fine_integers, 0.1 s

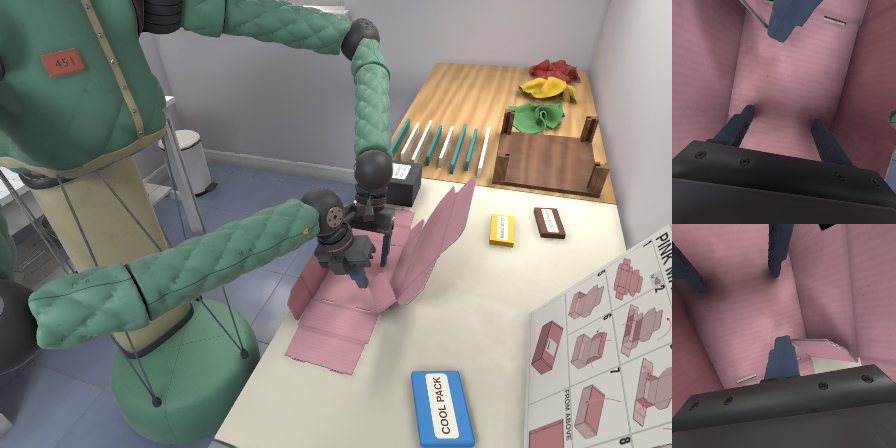R 736 129 39, 25 24 -94, 92 23 31, 0. L 684 218 17, 9 -33 -94, -96 -27 0, 80. Base. Camera 1113 -410 699, -50 62 -61, 80 59 -6
73563,12896,3944,18351,24229,5447,0,68389,21763,1735,23090,-17574,4080,7988,0,0,0

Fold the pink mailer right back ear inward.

70102,9524,6714,18420,24305,5188,48,68333,21695,1090,23081,-17569,4067,8025,5,5,-2
